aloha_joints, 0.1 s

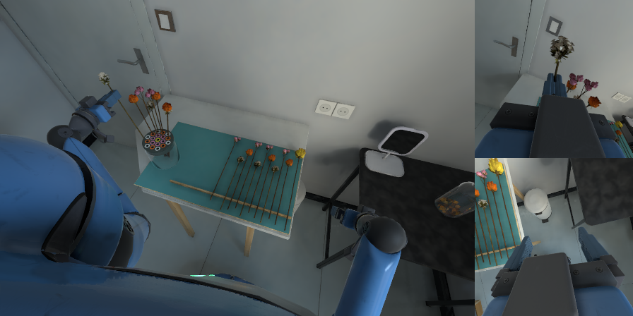R joints 1 -9 134 0 -93 -1, 459 -220 179, 53 0 -85, 0 -100 0, 94. L joints 64 21 102 67 -65 -40, 499 647 375, 99 12 -8, 13 -97 20, 4. Torso joints 737. Base. Head 22 54. Camera 98 28 834, 55 22 -81, 37 -93 0
[1.117, 0.360, 1.772, 1.174, -1.141, -0.695, 0.04, 0.014, -0.161, 2.340, 0.004, -1.617, -0.009, 1.00, 0.737, 0.000, 0.000, 0.000, 0.383, 0.943]

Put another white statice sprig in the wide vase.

[1.105, 0.371, 1.679, 1.245, -1.056, -0.790, 0.00, 0.016, -0.162, 2.340, 0.005, -1.617, -0.010, 1.00, 0.737, 0.000, 0.000, 0.000, 0.383, 0.943]
